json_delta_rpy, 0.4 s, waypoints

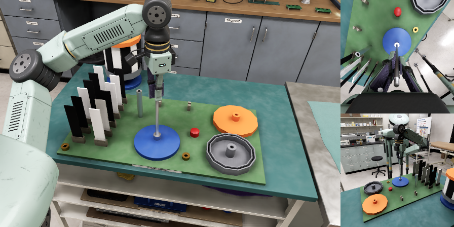R 645 -170 224, -1 0 -100, -81 -58 0, 7. Base. Camera 43 -368 693, 73 19 -65, 27 -96 3

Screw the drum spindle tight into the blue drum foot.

{"arm": {"position": {"x": -0.1, "y": 0.1, "z": 0.0}, "rotation": {"roll": 0.0, "pitch": 0.0, "yaw": -1.3}, "grip": 0.17}}
